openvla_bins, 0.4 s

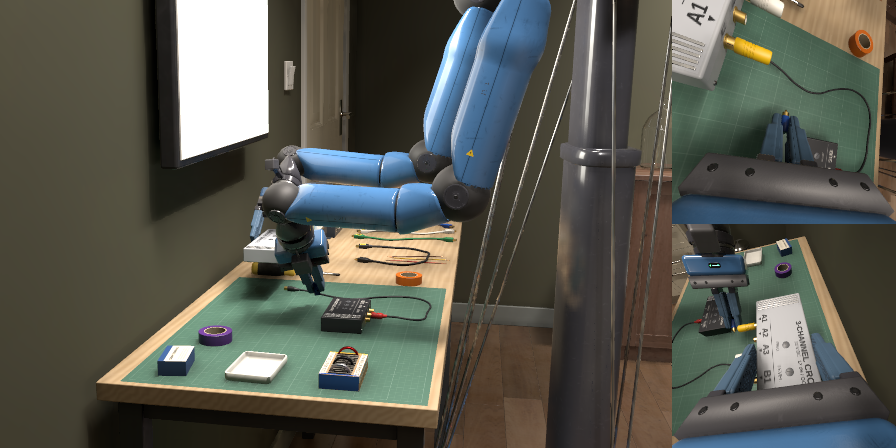R -132 28 1717, -14 76 -63, -98 -5 17, 75. L -41 118 1598, 24 70 67, 97 -18 -16, 11. Base. Camera 481, 1 -98 -19

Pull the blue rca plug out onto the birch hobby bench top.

128 128 128 128 128 128 176 130 144 141 116 117 119 0 128 128 128
